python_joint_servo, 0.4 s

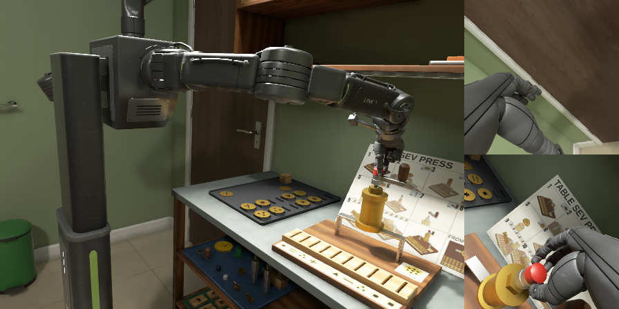R joints 94 82 -103 75 113 -50 -36, 506 -537 1090, -1 -1 -100, 95 33 -1, 22, tips 7 21 104, 22 55 106, 2 56 105, -8 33 49, -18 34 44. L joints 117 131 -87 117 76 -63 10, 293 608 1241, 31 14 -94, -85 -40 -34, 81, tips 13 10 103, 18 -89 104, 3 -90 105, -11 -90 102, -24 -88 86. Torso joints 853. Base. Camera -287 -917 1304, 60 76 -24, 79 -60 6
right.servo_j([1.635, 1.438, -1.794, 1.306, 1.975, -0.871, -0.624])
right.gripper.move(0.022)
right.move_thumb(0.007, 0.021, 0.104)
right.move_index(0.022, 0.055, 0.106)
right.move_middle(0.002, 0.056, 0.105)
right.move_ring(-0.008, 0.033, 0.049)
right.move_little(-0.018, 0.034, 0.044)
left.servo_j([2.043, 2.278, -1.511, 2.051, 1.318, -1.102, 0.172])
left.gripper.move(0.081)
left.move_thumb(0.013, 0.010, 0.103)
left.move_index(0.018, -0.089, 0.104)
left.move_middle(0.003, -0.090, 0.105)
left.move_ring(-0.011, -0.090, 0.102)
left.move_little(-0.024, -0.088, 0.086)
torso.move(0.853)
base.move(0.000, 0.000, 0.000)

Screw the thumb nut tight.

right.servo_j([1.635, 1.245, -1.853, 0.908, 2.371, -1.255, -1.421])
right.gripper.move(0.033)
right.move_thumb(0.011, 0.016, 0.104)
right.move_index(0.021, 0.062, 0.106)
right.move_middle(0.004, 0.062, 0.105)
right.move_ring(-0.008, 0.034, 0.054)
right.move_little(-0.018, 0.033, 0.048)
left.servo_j([2.027, 2.275, -1.494, 2.048, 1.328, -1.102, 0.174])
torso.move(0.850)
